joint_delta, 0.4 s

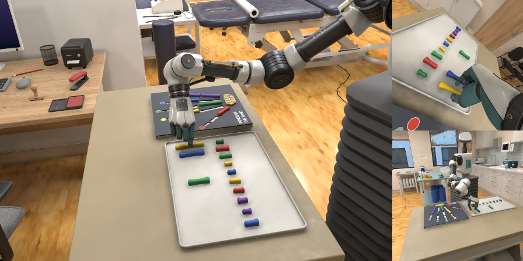R joints 40 30 68 61 -97 -71, 538 -371 831, 0 0 -100, 38 93 0, 11, tips 15 28 125, 15 66 126, 6 44 74, -10 40 66, -21 40 59. Torso joints 320. Base. Camera 957 502 1458, -39 -76 -52, -87 48 -6

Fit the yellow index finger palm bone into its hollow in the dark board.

R499498491497507492499t500500500i499500500m500500500r500500500l500500500 B500500500
